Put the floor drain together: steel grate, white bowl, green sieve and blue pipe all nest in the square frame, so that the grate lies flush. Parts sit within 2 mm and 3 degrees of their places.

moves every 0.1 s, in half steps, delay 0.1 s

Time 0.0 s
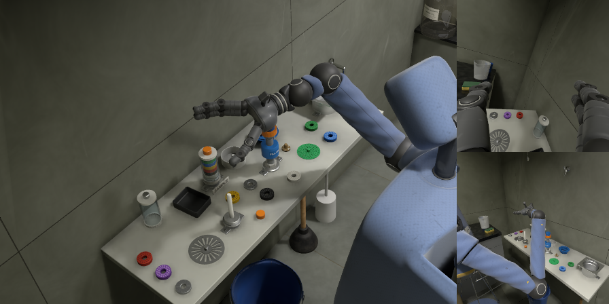C542 R469747539414507449449472582152t500408677i515590678m485590678e610825589

R500498497
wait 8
Rt500501500i500498500m500498500
Rt500496497i500496500m500496500
Rt500512504i500479506m500479506
Rt500530509i500476506m500476506
Ri500476505m500476505
Rt500530506i500476503m500476503
Rt500523502i500476501m500476501
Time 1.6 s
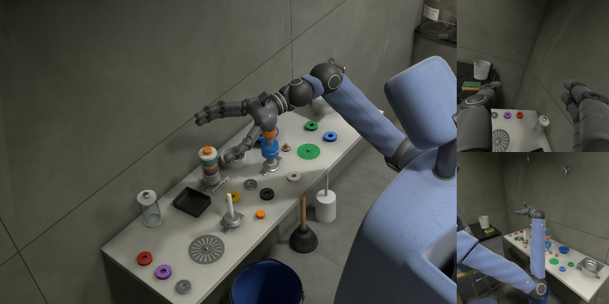C542 R469747539414507449449472582113t500431684i515567684m485567684e610825589

Rt500519501i500476500m500476500
Rt500515499i500476498m500476498
Rt500513498i500477497m500477497
Rt500512497i500477495m500482496
Rt500512496i500478494m500487496
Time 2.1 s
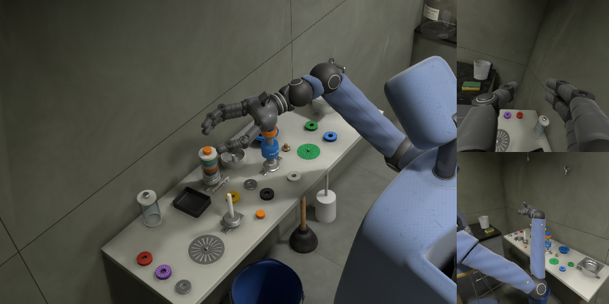C542 R469747539414507449449472582049t500460685i515531684m485531684e610825589

Rt500512495i500483494m500491496
Rt500511494i500488495
Rt500509495i500494497
R500498494
R498496493
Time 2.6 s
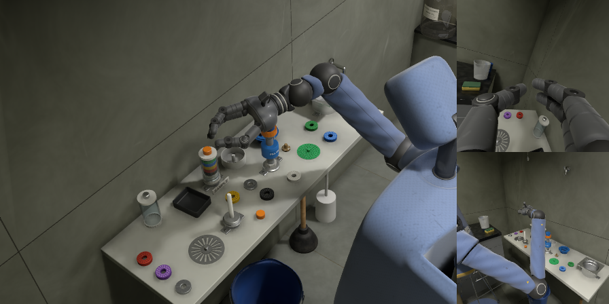C542 R469747539414507449449472582012t500478678i515507676m485517679e610825589

hold
hold
hold
R502504501507500501500
R502512507517498501500
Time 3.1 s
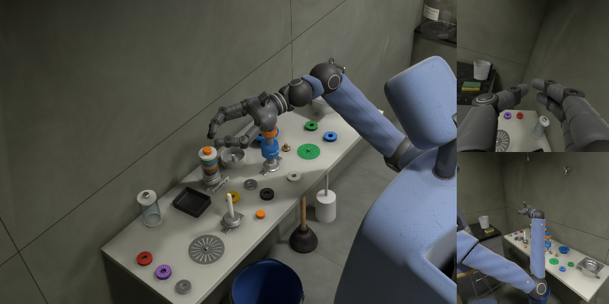C542 R469747539414507449449472582009t500480677i515506676m485517679e610825589

R505516512530496502500
R507520516543496505500
R512526523557492507500
R513530527567486507500
R514534533571482506500
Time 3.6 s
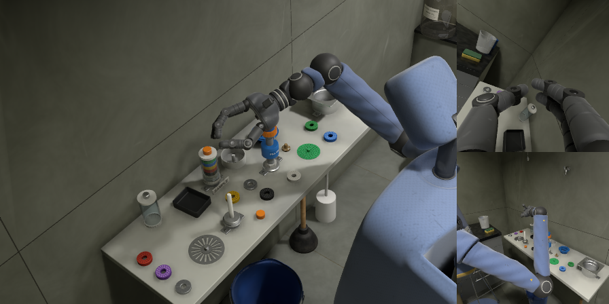C542 R471754544416523451448441561009t500480677i515506676m485517679e614816597

R514538539574478506500
R513540543573474504500
R510540543573470504500
R508538543571466503500
R506538545568464500500
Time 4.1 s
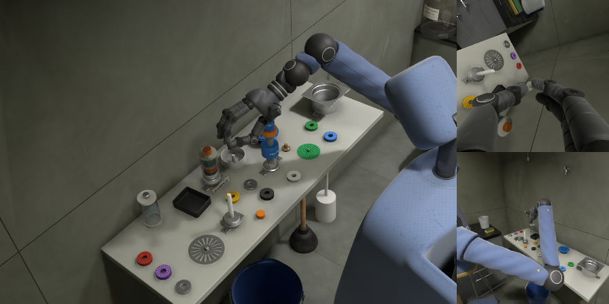C542 R475766556425550456446416497009t500480677i515506676m485517679e619795610

R505538546565460501500
R502538547564456499500
R501536545562454498500
R499534547561450497500e485410524
R497534547559448495500e489390525
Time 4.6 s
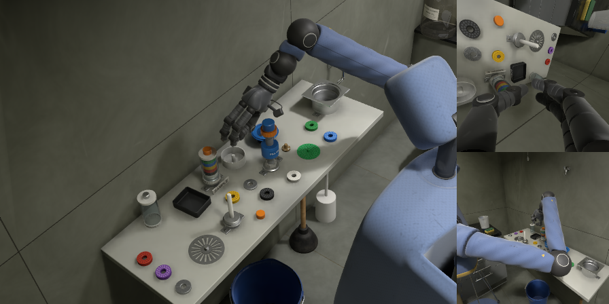C542 R476778570441573465464437431009t500480677i515506676m485517679e615775617

R495534549555446494500e487384521
R495534549552442492500e480384514
R494534550547440491500e472390508
R492534549546438489500e462394502
R492536549543438487500e454402495
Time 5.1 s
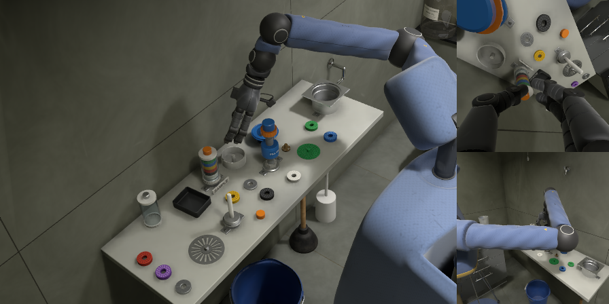C542 R476789585462590478509480403009t500480677i515506676m485517679e610745621

R491534548539436486500e445402487
R492538546536434483500e439410482
R491536545533434483500e431416476
R489538541530432481500e425406468
R490540536525432477500e417382453
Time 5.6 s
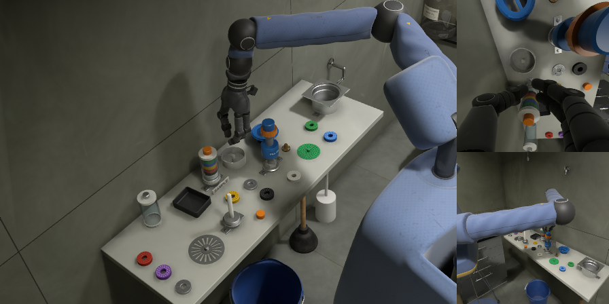C542 R474800599485599492565503424009t500480677i515506676m485517679e596719618

R490538533522434477500e406372438
R491534529518440479500e407396434
R495532525513448479500e413424436
R499530517509462484500e434464454
R498528512506476490500e455496475
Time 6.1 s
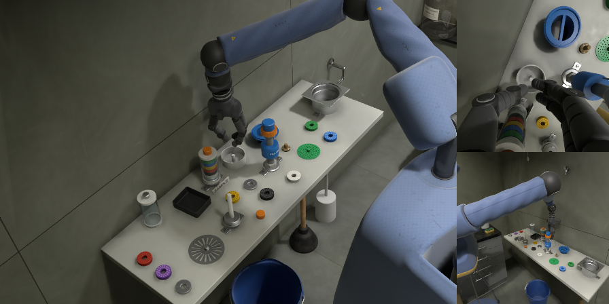C542 R472811609507600505596495471009t500480677i515506676m485517679e572690602

R499524504504488495500
R499518502
R500510497
R498500496500500500500
R498496496
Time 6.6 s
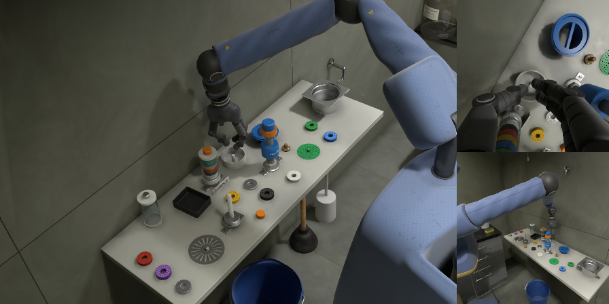C542 R472816610510599508597492479009t500480677i515506676m485517679e566690599

hold
R500500497
R500510497
R503522497
R503534497503500500500
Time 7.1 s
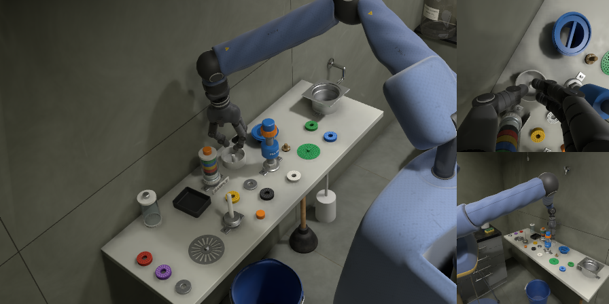C542 R472818610510599508597492479009t500480677i515506676m485517679e566691599

R501538498
R500536497
R500528497
R500520497
R500514497
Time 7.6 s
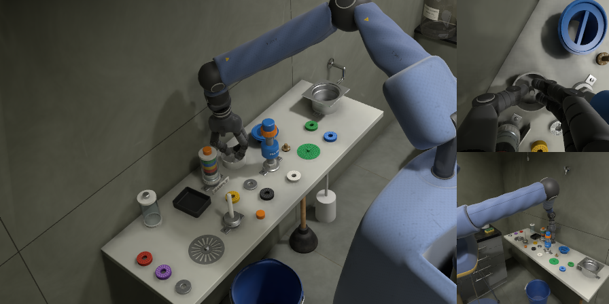C542 R473827611510599509597492479009t500480677i515506676m485517679e564697600

hold
hold
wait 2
R500498497t500506500m500492498
hold
hold
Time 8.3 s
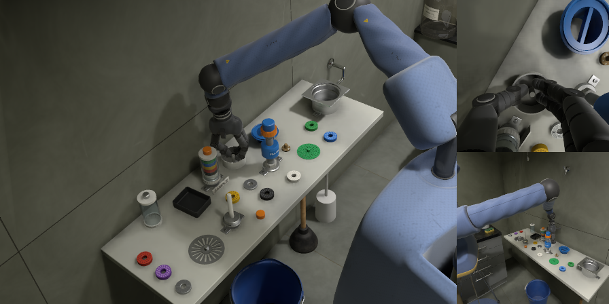C542 R473829611510599509597492479007t500481677i515506676m485515678e564698601

Rt500504500m500493499
Rt500506499m500490497
Rt500508498m500487496
Rt500509497m500485494
Rt500510496m500483492
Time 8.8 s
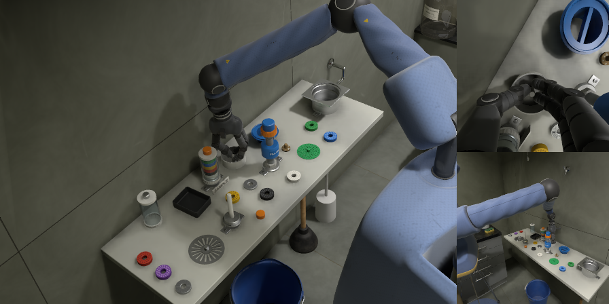C542 R473829611510599509597492479002t500484678i515506676m485511678e564698601

Rt500511495m500481491
hold
hold
R501480498
R506462502
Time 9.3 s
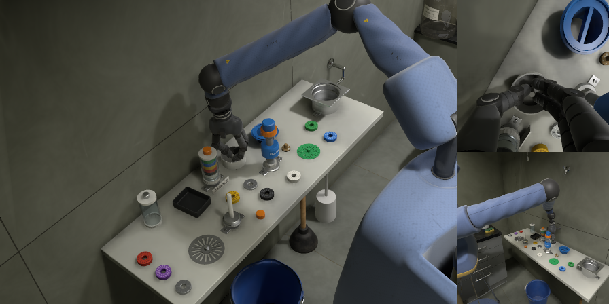C542 R473829611510599509597492479001t500485677i515506676m485510678e564698601

R523446519502496507500
R543438539505490512500e584454525
R563438556510484519500
R572446564513480524500
R578452569516478527500
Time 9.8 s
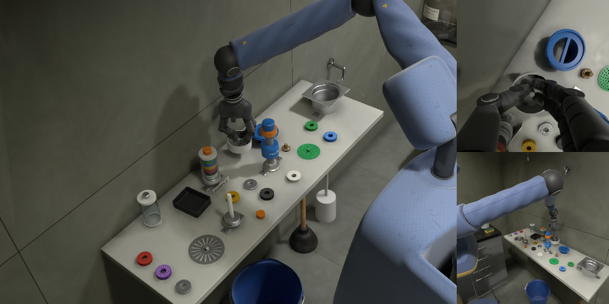C542 R481816619501599513599501486001t500485677i515506675m485510678e582688605

R581458572519476524500
R583466569518478516500e636488519
R586474566518478507500e619496512
R592484565514478499500e613526518
R598498560509480492500e598534515
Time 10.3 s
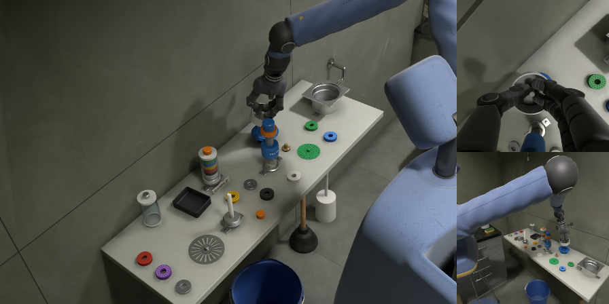C542 R503806639479594527598519509001t500485677i515506675m485510678e622682612

R600500562506482487500e583526508
R596494561506480484500e573532507
R594488562500480479500e554522504
R593488564492482475500e527504499
R590490564491480474500e510490495
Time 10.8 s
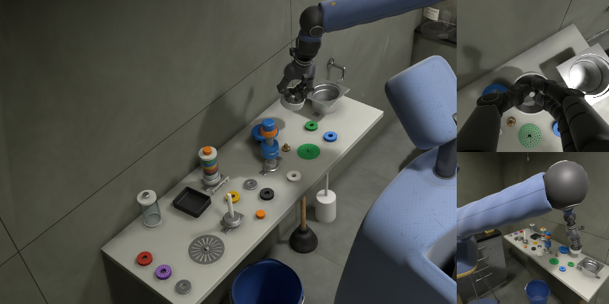C542 R531805657485595527595507529001t500485677i515506675m485510678e645689614

R589492563488480474500
R580494558487482478500
R565500547487486484500
R546506532492492491500
R530512520497496495500
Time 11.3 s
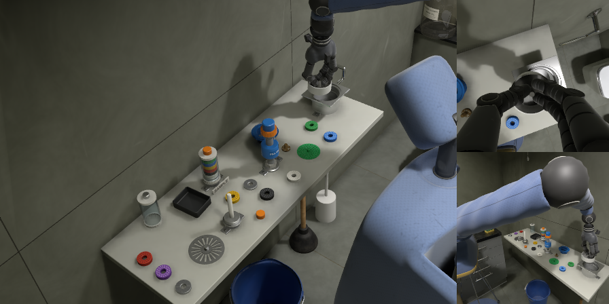C542 R554804673500599515589493546001t500485677i515506675m485510678e647688613

R513508509
R503500500
hold
hold
hold
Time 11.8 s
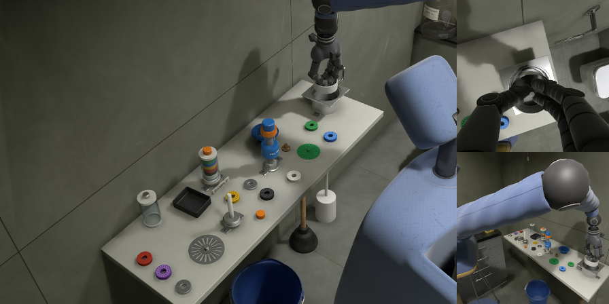C542 R558807676502599513588492547001t500485677i515506675m485510678e648689614

hold
R500510497501500498500
R500524497
R498532499501500498500
R500532500e485516508
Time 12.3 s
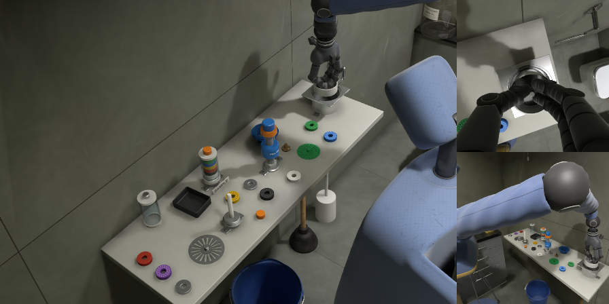C542 R558811676503599514588491547001t500485677i515506675m485510678e647690614

R500526497e486514507
R501516496
R501506496
hold
hold
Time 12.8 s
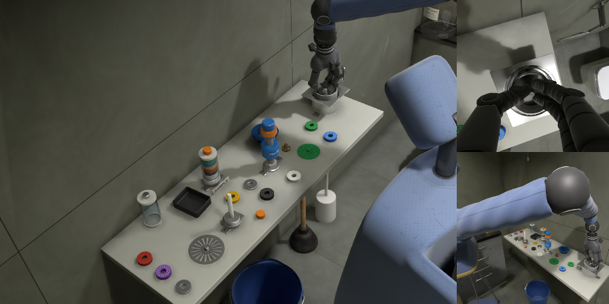C542 R558816676503599514588491547001t500485677i515506675m485510678e645693615

hold
hold
R498494499
hold
R500494497
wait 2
R500500497
R500504497
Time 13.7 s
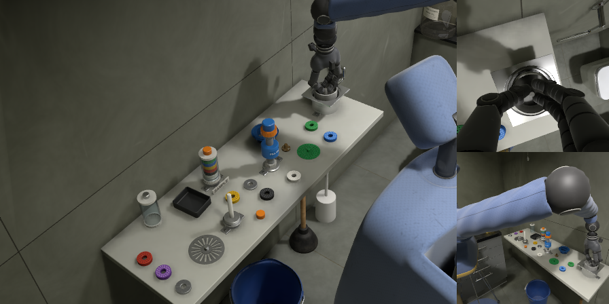C542 R558816676503599514588491547001t500485677i515506675m485510678e645692615

R500506497
R501506496
R501512496
R500516497e497532510
R497522497e501546514
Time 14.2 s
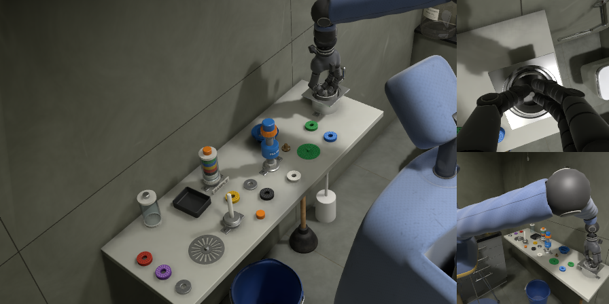C542 R558819676503599514588490547001t500485677i515506675m485510678e645694616

R500526497e500542513
R500522497
R498514496
R498504496
R500498497
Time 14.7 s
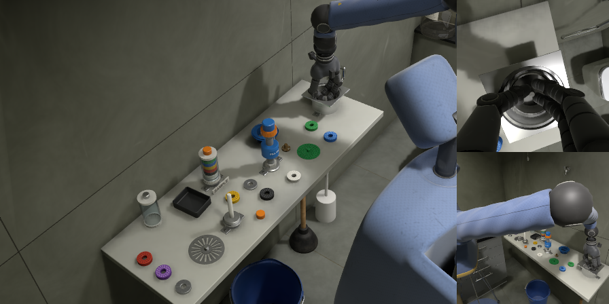C542 R558825676503599514588491547001t500485677i515506675m485510678e646701618

hold
hold
Rt500498499m500510500
Rt500498498m500510499
Rt500497498
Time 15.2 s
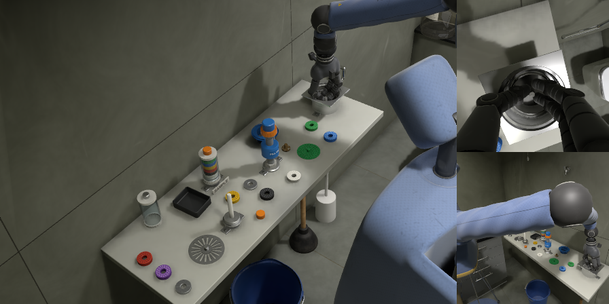C542 R558826676503599514588491547003t500484677i515506675m485513678e646701618

Rm500510499
Rt500497501m500510502
Rt500497503m500510504
Rt500497505m500505504
Rt500497505m500501503
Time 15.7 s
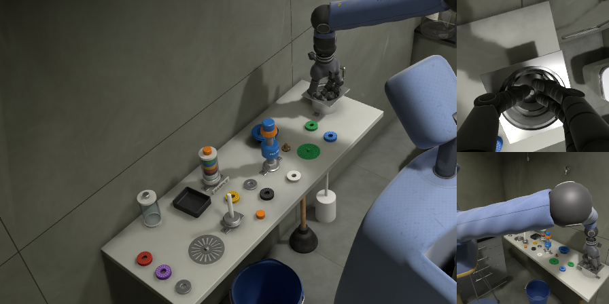C542 R558825676503599514588491547005t500484676i515506675m485518677e646701618

Rm500498503
Rt500500501m500497502
hold
Rt500503495m500499497
Rt500499495m500500497
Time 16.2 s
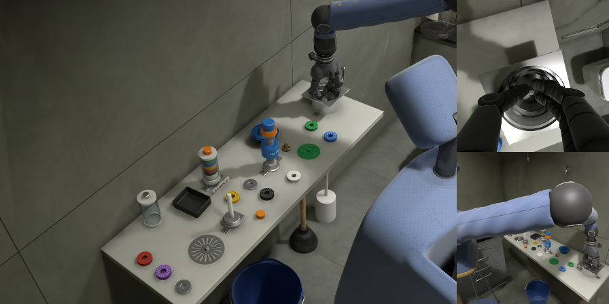C542 R558826676503599514588491547006t500483680i515506675m485515680e646701618

R500490497t500500495m500501498
R500474497t500500499
R498456496t500501501m500502501
R498438496t500501502
R491434489
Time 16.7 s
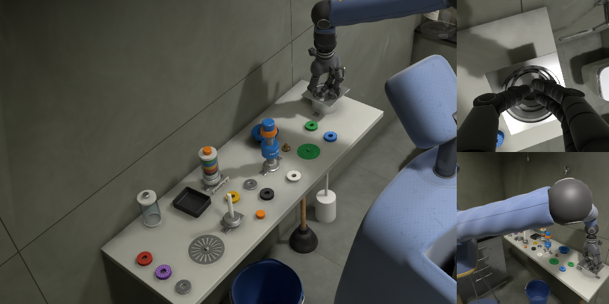C542 R558819676503599514588491547005t500484675i515506675m485516678e647699617

R465448473503502500500
R440464454507504501500
R420480440512506505500e463490500
R411492432513508509500e460492500
R408500432511508512500
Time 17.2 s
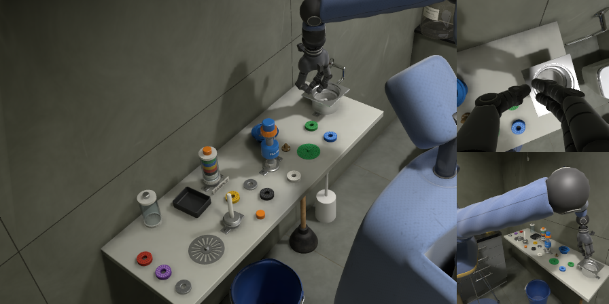C542 R544810666501598520589490544005t500484676i515506675m485517678e643693616

R407504434509508511500
R407508434508510506500
R406506435506510502500e409500499
R407508436504510498500
R411508437504510495500
